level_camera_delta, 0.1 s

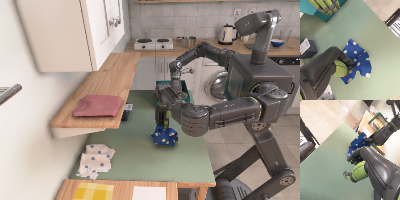R 157 655 1081, 0 100 0, -6 0 -100, 36, tips 15 22 124, 21 72 126, 4 72 125, -12 72 121, -27 74 109. L 67 663 837, -1 89 -46, -4 -46 -89, 0, tips 13 -41 124, 22 -51 126, 1 -51 126, -12 -47 121, -27 -49 109. Base. Camera 1625, -1 51 86, 100 3 0

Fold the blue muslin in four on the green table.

R500500500500500500499t500500500i500499500m500500500r500500500l500500500 L501514487491500500500t507464479i496525488m503511494r500500501l500500500 B500500500
